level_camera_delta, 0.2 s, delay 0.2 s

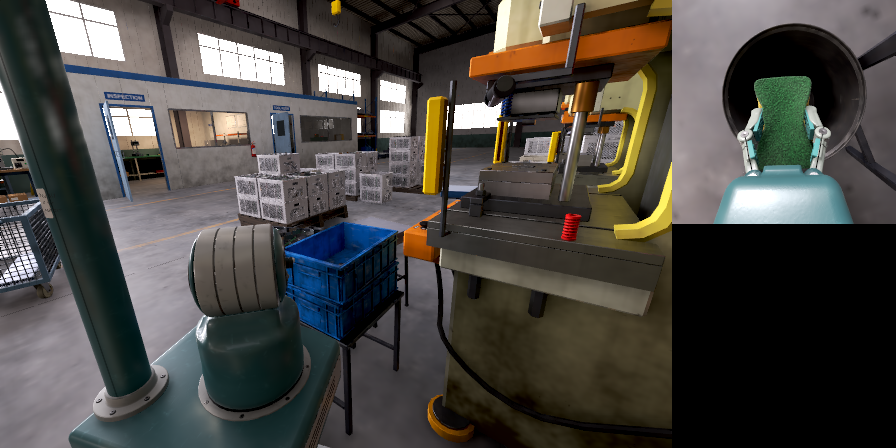R -286 836 893, -30 81 50, 86 1 51, 43. Base. Camera 1174, -1 29 96, 100 4 0

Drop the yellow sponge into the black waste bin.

R495508504503500500498 B500500500
